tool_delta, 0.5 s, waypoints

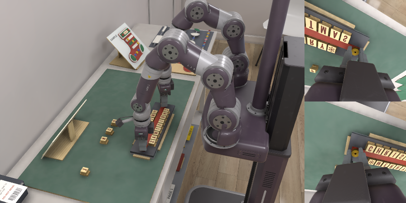R 32 938 1245, 0 100 0, 15 0 -99, 23. L -60 938 956, 0 100 1, -8 1 -100, 23. Base. Camera 991, -1 60 80, 100 2 0

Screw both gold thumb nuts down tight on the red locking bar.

R500499500500500465515 L500501501500500464515 B500500500
